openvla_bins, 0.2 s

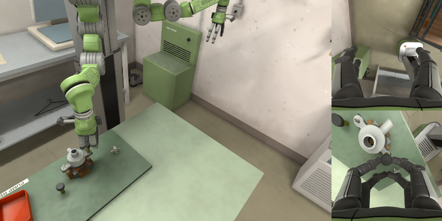R -284 126 772, -8 75 65, -18 -66 73, 20, tips 19 -18 146, 18 18 146, -18 6 142, -18 -6 142. L 308 -461 1266, -8 75 65, -52 53 -67, 126, tips 18 74 147, 18 -74 147, -18 -74 147, -18 74 147. Base. Camera 745, 8 -75 -65

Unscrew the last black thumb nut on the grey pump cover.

125 124 132 135 59 69 11 128 128 128 128 128 128 128 128 128 128 128 128 128 128 128 128 128 128 255 128 128 128 128 128 128 128 128 128 128 128 128 128 128 128
